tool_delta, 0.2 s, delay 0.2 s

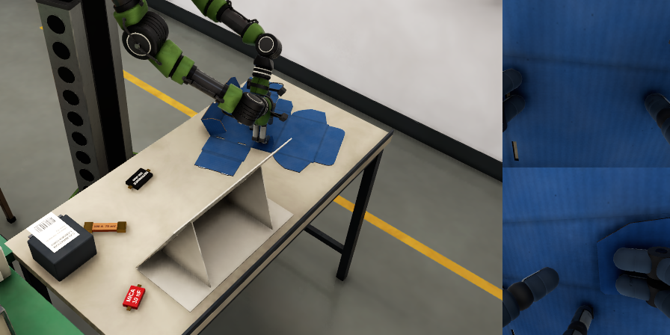R 116 1188 1409, 22 93 28, -32 34 -88, 41, tips 0 -29 130, 12 28 131, -12 30 131. L 86 1194 1496, 1 100 0, -33 0 -94, 101, tips 0 59 145, 12 -60 146, -12 -59 146. Base. Camera 2012, 4 69 72, 100 -5 0

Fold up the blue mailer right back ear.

R507547447489487500499t500500499i500500500m500500500 L495498514501499501497t500499501i500503501m500502501 B500500500
